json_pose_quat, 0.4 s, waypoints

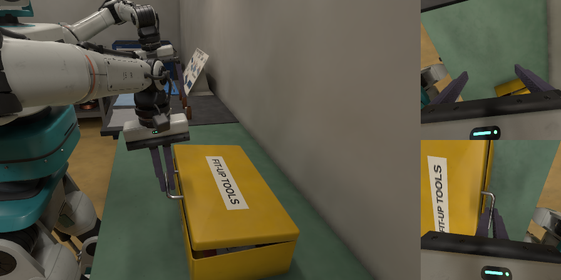R 399 -212 147, 10 0 -100, -99 -4 -10, 10. L 409 166 242, 18 0 -98, 98 -10 18, 128. Base. Camera 398 -687 511, 19 87 -46, 98 -20 3
{"right": {"position": [0.399, -0.212, 0.147], "rotation": [0.033, -0.721, 0.691, -0.035], "gripper": 0.010}, "left": {"position": [0.409, 0.166, 0.242], "rotation": [0.060, 0.740, 0.667, 0.066], "gripper": 0.128}, "base": [0.000, 0.000, 0.000]}

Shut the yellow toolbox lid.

{"right": {"position": [0.396, -0.212, 0.130], "rotation": [0.029, -0.718, 0.694, -0.027], "gripper": 0.000}}
